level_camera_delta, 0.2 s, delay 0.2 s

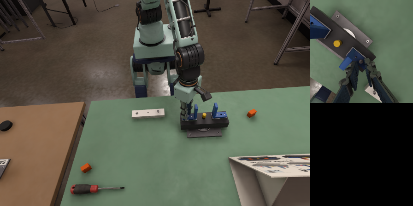R 70 601 431, 0 100 -1, -58 -1 -82, 18. Base. Camera 705, -8 77 63, 99 10 0

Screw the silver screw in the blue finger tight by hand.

R498500494500394500497 B500500500
